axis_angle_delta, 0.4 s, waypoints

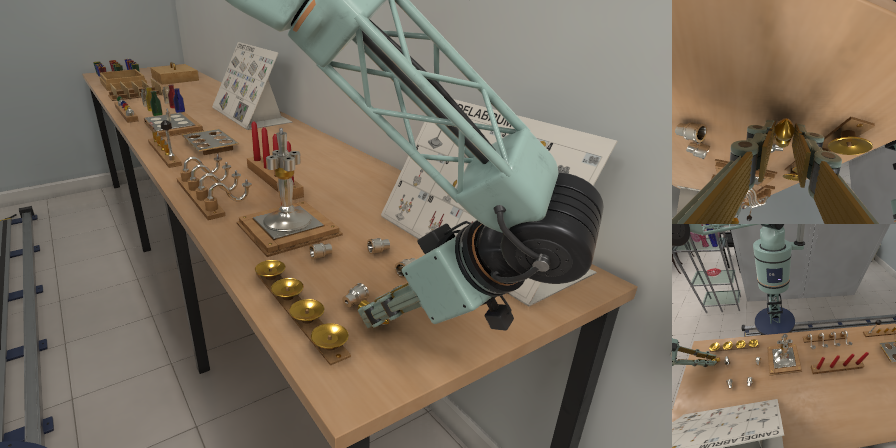R 778 -408 38, -12 70 -70, -98 -20 -3, 26. Base. Camera 412 -921 507, 44 78 -45, 87 -50 -2

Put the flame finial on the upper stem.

position: 0.3 6.1 7.7; rotation: 0.09 -0.78 0.62 26.2; gripper: 0.0
